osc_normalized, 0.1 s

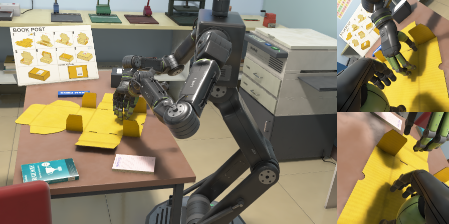R 364 -25 30, -5 -1 -100, 17 99 -2, 65, tips 14 12 125, 21 83 125, 4 100 126, -13 86 122, -28 88 109. L 351 112 105, 22 -9 -97, -43 88 -18, 48, tips 15 -16 125, 21 -79 126, 4 -78 125, -12 -77 122, -28 -75 109. Base. Camera 138 1577 762, 3 -91 -40, -100 -6 8

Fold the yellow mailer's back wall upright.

[0.045, 0.016, 0.000, -0.001, 0.002, 0.004, -0.38, 0.001, -0.044, 0.000, 0.000, 0.027, 0.000, 0.000, -0.050, -0.001, 0.000, 0.000, 0.000, 0.000, 0.000, 0.000, -0.008, 0.007, -0.003, 0.021, -0.010, -0.036, 0.36, 0.000, -0.019, 0.000, 0.000, 0.022, 0.000, 0.000, 0.000, 0.000, 0.000, 0.000, 0.000, 0.000, 0.010, -0.001, 0.000, 0.000, 0.000]
